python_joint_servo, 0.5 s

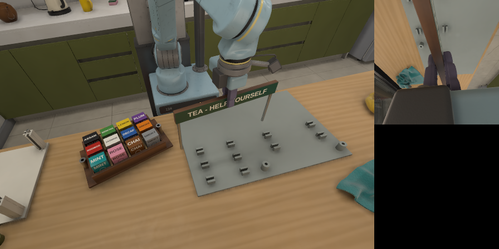R joints 10 24 28 87 -36 86 76, 561 78 243, 0 0 -100, -99 -13 0, 11. Torso joints 429. Base. Camera 899 -95 555, -68 13 -72, 24 97 -6
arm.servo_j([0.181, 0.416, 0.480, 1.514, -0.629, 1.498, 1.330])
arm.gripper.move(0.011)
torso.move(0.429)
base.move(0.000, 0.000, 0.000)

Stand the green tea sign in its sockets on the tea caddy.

arm.servo_j([0.420, 0.292, 0.434, 1.684, -0.533, 1.417, 1.018])
arm.gripper.move(0.008)
